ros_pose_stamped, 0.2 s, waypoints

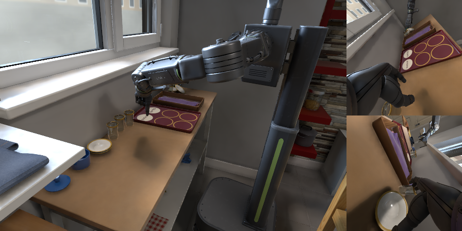R 574 -316 59, 52 10 -85, 1 99 13, 81, tips 13 -31 89, 17 110 90, 3 111 91, -10 106 91, -26 101 74. L 420 379 152, 0 -1 -100, -62 79 0, 21, tips 13 -16 105, 13 -63 106, 5 -37 63, -8 -34 55, -18 -33 50. Base. Camera -35 1045 514, 40 -81 -43, -88 -47 5
right_pose: {position: {x: 0.5745, y: -0.3156, z: 0.0593}, orientation: {x: 0.022, y: 0.961, z: 0.060, w: 0.269}}
right_gripper: {position: 0.0806}
right_thumb: {thumb_x: 0.0126, thumb_y: -0.0307, thumb_z: 0.0894}
right_index: {index_x: 0.0175, index_y: 0.1095, index_z: 0.0899}
right_middle: {middle_x: 0.0030, middle_y: 0.1105, middle_z: 0.0911}
right_ring: {ring_x: -0.0100, ring_y: 0.1058, ring_z: 0.0908}
right_little: {little_x: -0.0261, little_y: 0.1012, little_z: 0.0745}
left_pose: {position: {x: 0.4198, y: 0.3789, z: 0.1517}, orientation: {x: 0.326, y: -0.945, z: 0.002, w: 0.002}}
left_gripper: {position: 0.0210}
left_thumb: {thumb_x: 0.0130, thumb_y: -0.0161, thumb_z: 0.1046}
left_index: {index_x: 0.0127, index_y: -0.0628, index_z: 0.1056}
left_middle: {middle_x: 0.0054, middle_y: -0.0367, middle_z: 0.0627}
left_ring: {ring_x: -0.0080, ring_y: -0.0339, ring_z: 0.0552}
left_little: {little_x: -0.0177, little_y: -0.0326, little_z: 0.0498}
base: {forward: 0.0000, left: 0.0000, turn_left: 0.000}

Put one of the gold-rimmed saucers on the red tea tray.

right_pose: {position: {x: 0.5745, y: -0.3157, z: 0.0593}, orientation: {x: 0.022, y: 0.961, z: 0.060, w: 0.269}}
right_thumb: {thumb_x: 0.0126, thumb_y: -0.0278, thumb_z: 0.0914}
right_index: {index_x: 0.0175, index_y: 0.1075, index_z: 0.0909}
right_middle: {middle_x: 0.0030, middle_y: 0.1085, middle_z: 0.0921}
right_ring: {ring_x: -0.0103, ring_y: 0.1094, ring_z: 0.0892}
right_little: {little_x: -0.0250, little_y: 0.1040, little_z: 0.0709}
left_pose: {position: {x: 0.4199, y: 0.3785, z: 0.1514}, orientation: {x: 0.319, y: -0.948, z: 0.002, w: 0.001}}
left_gripper: {position: 0.0211}
left_thumb: {thumb_x: 0.0133, thumb_y: -0.0163, thumb_z: 0.1046}
left_middle: {middle_x: 0.0054, middle_y: -0.0366, middle_z: 0.0620}
left_little: {little_x: -0.0175, little_y: -0.0326, little_z: 0.0499}
base: {forward: 0.0001, left: -0.0004, turn_left: -0.001}
